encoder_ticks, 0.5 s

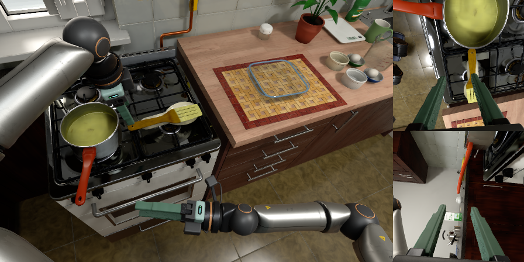R joints 67 4 -91 107 12 -11 -36, 266 278 136, -5 100 -3, 1 -3 -100, 46. L joints -30 127 42 86 120 -85 -42, 471 365 220, 19 -6 -98, 87 47 14, 46. Torso joints 235. Camera 131 184 673, 57 0 -82, 13 -99 9
2806,2091,1017,3263,2186,1921,1641,46,1701,3492,2522,3026,3418,1077,1570,46,235

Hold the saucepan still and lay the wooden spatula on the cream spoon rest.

done
